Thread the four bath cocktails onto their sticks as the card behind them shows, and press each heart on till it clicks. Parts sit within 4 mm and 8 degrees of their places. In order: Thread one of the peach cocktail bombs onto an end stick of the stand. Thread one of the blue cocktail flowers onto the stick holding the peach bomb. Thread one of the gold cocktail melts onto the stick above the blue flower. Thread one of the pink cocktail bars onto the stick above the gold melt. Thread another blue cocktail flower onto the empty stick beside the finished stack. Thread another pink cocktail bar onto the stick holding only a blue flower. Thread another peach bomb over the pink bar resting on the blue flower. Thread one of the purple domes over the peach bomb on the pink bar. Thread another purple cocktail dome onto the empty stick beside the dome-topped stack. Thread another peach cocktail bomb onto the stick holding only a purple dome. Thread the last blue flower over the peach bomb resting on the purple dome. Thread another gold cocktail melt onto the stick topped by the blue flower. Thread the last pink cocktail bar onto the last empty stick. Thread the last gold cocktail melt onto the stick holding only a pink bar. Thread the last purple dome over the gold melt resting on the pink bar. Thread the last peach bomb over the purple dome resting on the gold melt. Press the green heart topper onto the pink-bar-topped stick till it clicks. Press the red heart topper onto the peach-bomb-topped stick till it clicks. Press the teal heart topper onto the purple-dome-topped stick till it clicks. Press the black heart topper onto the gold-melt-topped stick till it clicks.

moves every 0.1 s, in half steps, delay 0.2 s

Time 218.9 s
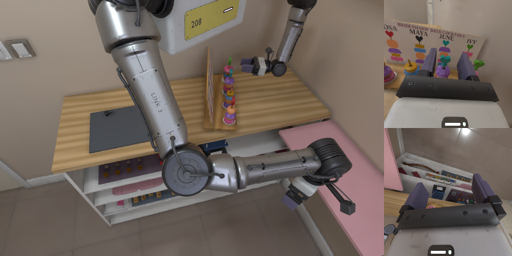C550 R581654314500600500427500432094e500606307 L568660487400496507507501600047e620582497

R500446500e499452497 L500446500e502446504
R500450500e501454498 L500450500e501450503
R500456500e500456500 L500456500e500456500
R500458500e500458500 L500458500e500458500
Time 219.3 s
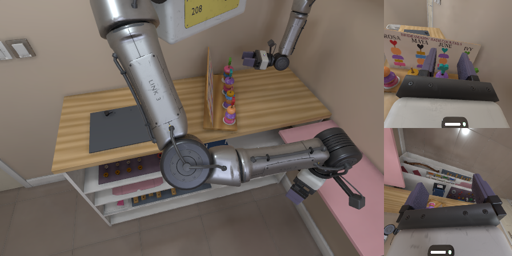C550 R581644313500600500427500432094e500597306 L568650487400496507507501600047e621571498

R500462500e500460500 L500462500e501460498
R500464500e501462503 L500466500e499464497
R500476500e499466504 L500476500e496474495
R500490500
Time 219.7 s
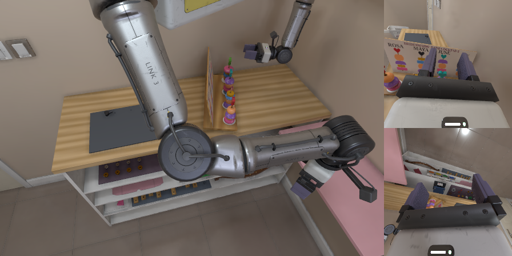C550 R582635313500600500427500432094e500588306 L568641487400496507507501600047e621562498

hold
R499500502
hold
hold
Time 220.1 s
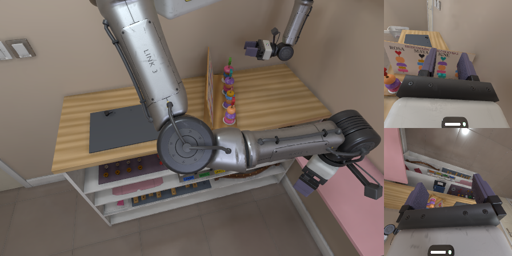C550 R582632313500600500427500432094e500584307 L568638487400496507507501600047e620559497

B499499500
B496493500
B492485500
B486475500
